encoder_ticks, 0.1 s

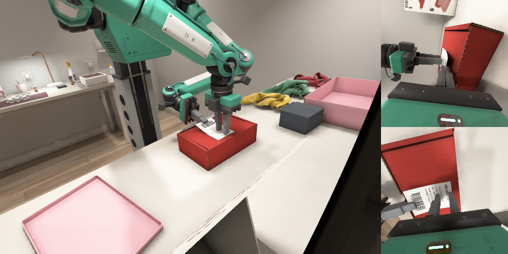R joints 96 12 -127 91 96 -55 -11, 567 -32 873, 0 0 -100, 100 -6 0, 21. L joints 50 14 -110 109 -30 -101 14, 479 -32 871, 96 -5 -26, -26 1 -97, 0. Torso joints 703. Base. Camera 940 -463 1184, -69 55 -46, 66 75 -9
3144,2189,608,3088,3141,1425,1919,21,2621,2207,796,3293,1709,904,2204,0,703,0,0,2048

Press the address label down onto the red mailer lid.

3131,2186,604,3082,3131,1431,1922,21,2621,2207,797,3293,1710,906,2204,0,703,0,0,2048
